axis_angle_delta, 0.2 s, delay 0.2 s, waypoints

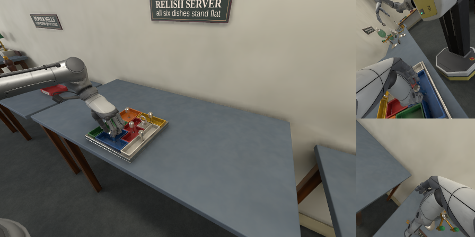R 378 -416 298, 0 0 -100, 100 0 0, 104, tips 9 -10 133, 25 112 135, 7 113 135, -11 113 131. L 506 405 74, 0 -2 -100, 18 98 -2, 32, tips 14 -26 134, 25 -74 135, 7 -75 136, -11 -74 131. Base. Head 15 36. Camera 138 23 472, 78 21 -59, 26 -97 0

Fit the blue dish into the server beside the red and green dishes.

right position: 0.0 -0.1 0.0; rotation: 0.17 -0.99 0.01 0.1
left position: -1.5 1.7 8.0; rotation: -0.80 0.60 0.05 0.8; gripper: 5.4; thumb: -0.2 1.0 0.0; index: 0.0 -1.2 0.0; middle: 0.0 -1.2 0.0; ring: 0.0 -1.2 0.0
base: 0.0 0.0 0.0
